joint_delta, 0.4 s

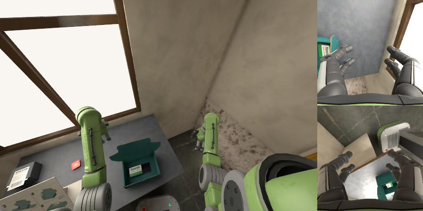R joints 26 -16 63 52 62 -140 -136, 425 -330 145, -9 20 -98, -96 23 14, 82, tips 18 -49 147, 18 49 147, -18 49 146, -18 -49 146. L joints 6 -22 70 80 48 -142 -113, 502 274 309, 29 15 -95, 88 34 32, 78, tips 18 47 147, 18 -47 146, -18 -47 147, -18 47 146. Torso joints 822. Base. Camera 114 -12 891, 70 -10 -71, -14 -99 0

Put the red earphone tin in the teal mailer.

R500500500500500500500501t500500500i500500500m500500500r500499500 L635607378417464561342501t500500500i500500500m500499500r500500500 B500500500
